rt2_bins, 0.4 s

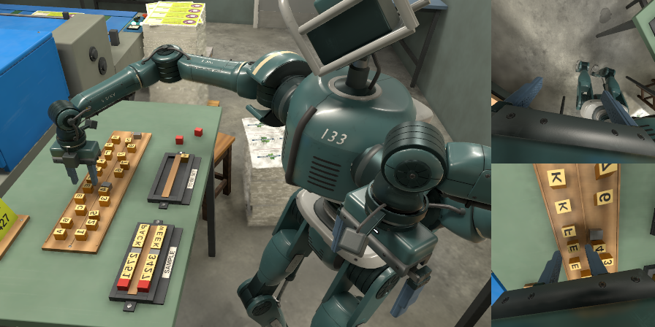R 518 -441 939, -1 0 -100, -85 52 0, 44. L 223 273 1192, 0 0 -100, 0 -100 0, 110. Base. Camera 548 459 1639, -41 -67 -62, -87 50 4

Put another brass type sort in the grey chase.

0 128 127 127 128 128 128 153 128 128 128 128 128 128 0 128 128 128
